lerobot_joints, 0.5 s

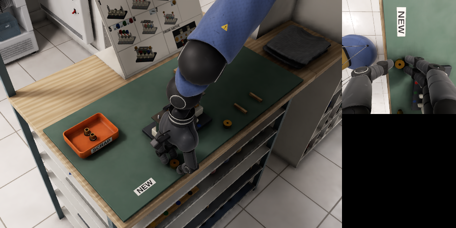R joints 126 1 -130 114 -43 16 -153, 631 102 36, 5 -1 -100, 99 -16 5, 27, tips 0 -26 176, 15 24 178, -15 24 178. Torso joints 605. Base. Camera 297 534 785, 44 -54 -72, -75 -66 4
{"j1.pos": 125.5, "j2.pos": 0.9, "j3.pos": -129.7, "j4.pos": 113.8, "j5.pos": -43.4, "j6.pos": 16.3, "j7.pos": -152.8, "grip.pos": 18, "thumb_x.pos": 0.0, "thumb_y.pos": -25.7, "thumb_z.pos": 176.4, "index_x.pos": 15.2, "index_y.pos": 24.4, "index_z.pos": 178.1, "middle_x.pos": -15.2, "middle_y.pos": 23.8, "middle_z.pos": 177.7, "t1.pos": 605.2, "forward.pos": 0.0, "left.pos": 0.0, "turn_left.pos": 0.0}

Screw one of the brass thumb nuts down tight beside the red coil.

{"j1.pos": 125.3, "j2.pos": 1.0, "j3.pos": -129.8, "j4.pos": 113.8, "j5.pos": -43.4, "j6.pos": 16.0, "j7.pos": -152.8, "grip.pos": 12, "thumb_x.pos": 0.0, "thumb_y.pos": -21.2, "thumb_z.pos": 176.4, "index_x.pos": 15.2, "index_y.pos": 19.9, "index_z.pos": 178.1, "middle_x.pos": -15.2, "middle_y.pos": 20.3, "middle_z.pos": 177.7, "t1.pos": 605.2, "forward.pos": 0.0, "left.pos": 0.0, "turn_left.pos": 0.0}
